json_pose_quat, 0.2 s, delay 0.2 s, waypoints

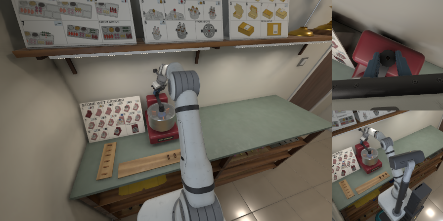R 786 -14 280, 41 21 -89, 47 -88 0, 30. Base. Camera 5 127 731, 75 -21 -63, -27 -96 0
{"arm": {"position": [0.786, -0.014, 0.280], "rotation": [0.055, -0.943, -0.234, -0.229], "gripper": 0.030}, "base": [0.000, 0.000, 0.000]}

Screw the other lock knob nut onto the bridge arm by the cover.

{"arm": {"rotation": [-0.030, -0.965, 0.112, -0.234], "gripper": 0.019}, "base": [0.000, 0.000, -0.001]}
